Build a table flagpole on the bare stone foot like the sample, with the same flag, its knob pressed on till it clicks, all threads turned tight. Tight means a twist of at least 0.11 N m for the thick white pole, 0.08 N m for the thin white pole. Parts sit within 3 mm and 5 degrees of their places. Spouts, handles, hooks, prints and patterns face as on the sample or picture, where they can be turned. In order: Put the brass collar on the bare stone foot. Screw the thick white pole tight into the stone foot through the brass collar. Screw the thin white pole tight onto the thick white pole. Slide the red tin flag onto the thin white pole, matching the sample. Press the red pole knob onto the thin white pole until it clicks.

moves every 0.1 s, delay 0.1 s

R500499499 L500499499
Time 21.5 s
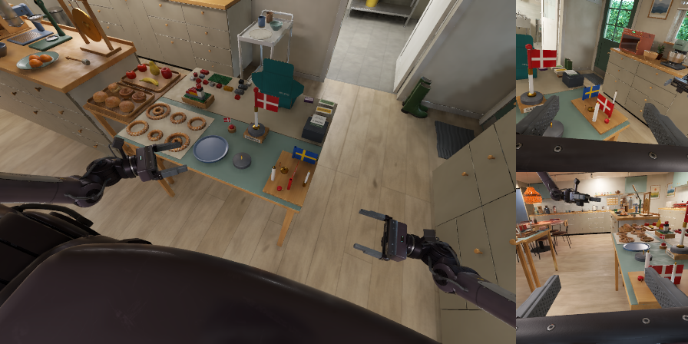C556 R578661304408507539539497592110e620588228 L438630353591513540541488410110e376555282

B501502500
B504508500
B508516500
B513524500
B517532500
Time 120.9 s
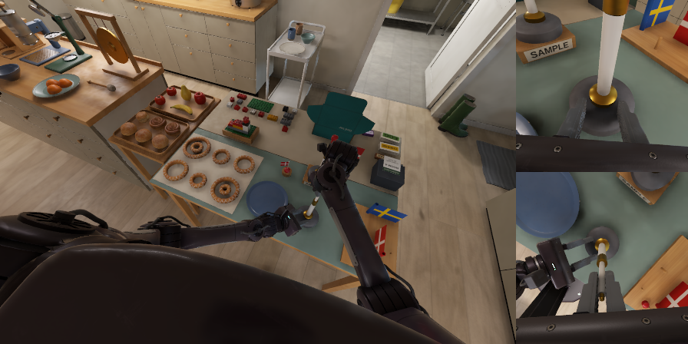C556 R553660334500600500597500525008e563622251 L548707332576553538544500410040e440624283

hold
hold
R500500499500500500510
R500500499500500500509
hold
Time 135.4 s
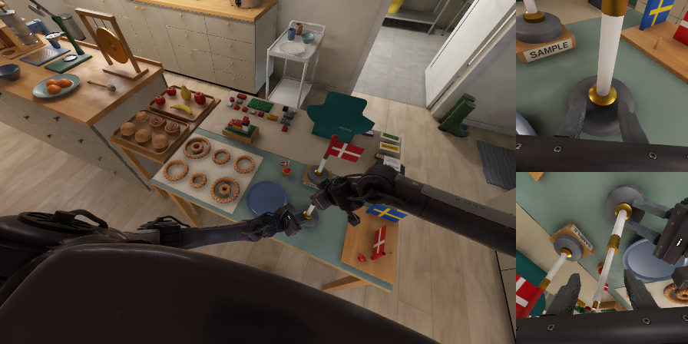C556 R552660336499587549440538430056e613572262 L548707332576553538544500410040e439624283

R499500500500457476500
R499500499499457476500
R500500499499457476500e496481512
R501501499500457476500
R499500499500456477500
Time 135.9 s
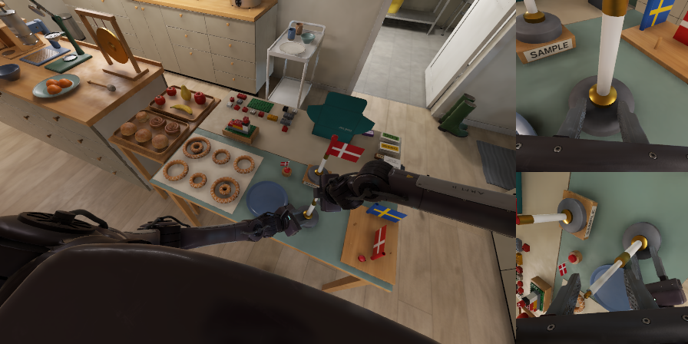C556 R553660336499588548521547414056e610563268 L548707332576553538544500410040e439624283

R500501499500457477500e492481511
R500507499500457478500
R501513500500456478500e493493509
R500516500500456480500e498506502
R500516499501455482500e503513495
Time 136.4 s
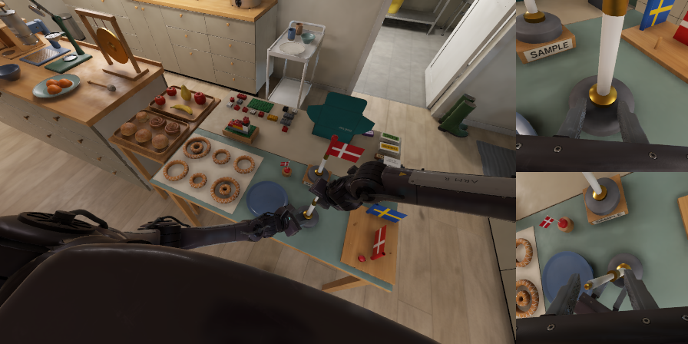C556 R553665335497589546595518473056e607558272 L548707332576553538544500410040e440624283

R501516499502455486500e508511491
R501515499502455490478e507512490
R500515499501454494500e507512490
R499515500501452497500e504512493
R499515500501451498500e496509503
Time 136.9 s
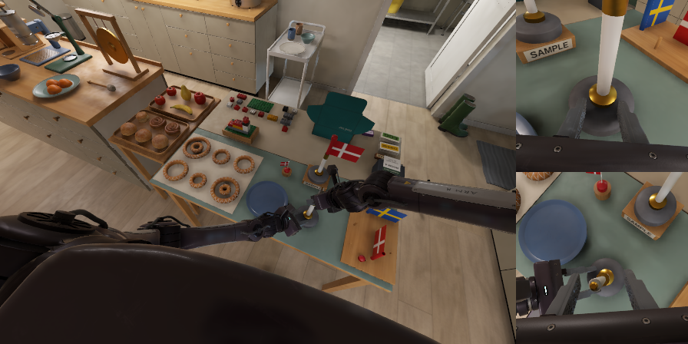C556 R552674335474590536582501557056e610564267 L548707332576553538544500410040e439624283

R500515499500453499500e488504513
R499509499500469500460e489501512
R499503500500488500466e495502505
hold
R500500500500503499500
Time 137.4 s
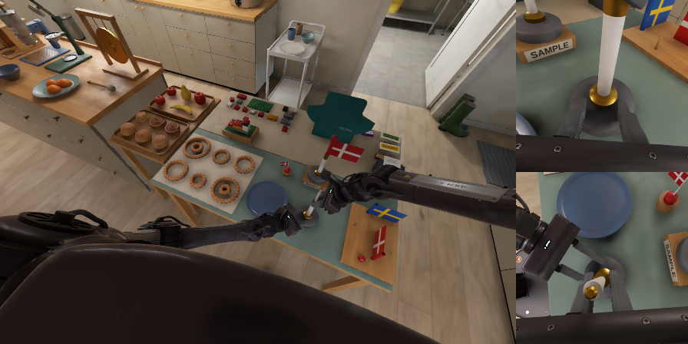C556 R552678335461590521547500588018e607566271 L548707332576553538544500410040e440624283

R500500501500516499500
R500500501500530500500
R500500501500538500500
R501500501500540500500
R501500501500540501500
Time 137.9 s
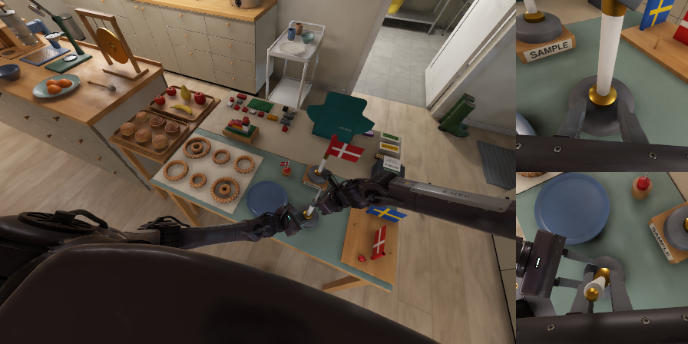C556 R552678335475590536582500558018e610570266 L548707332576553538544500410040e439624283

R501500501500539501500
R500500502500539500500
R500500502500539500500e484515512
R501500503500540500500
R501501501500539500500
